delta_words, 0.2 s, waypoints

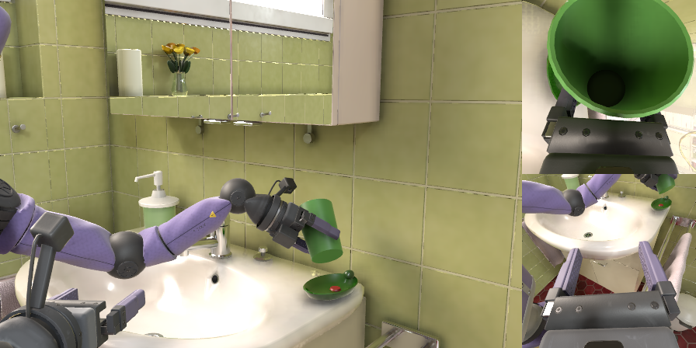R -171 221 501, 18 7 98, 98 -5 -18, 68. L 113 274 871, 87 49 3, 40 -68 -61, 61. Camera 380, 0 17 99, 100 0 0

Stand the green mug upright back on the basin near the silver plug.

R right 0 tipaway 0 L left 16 away 31 tipaway 8 cw 1 tipleft 2 close 6
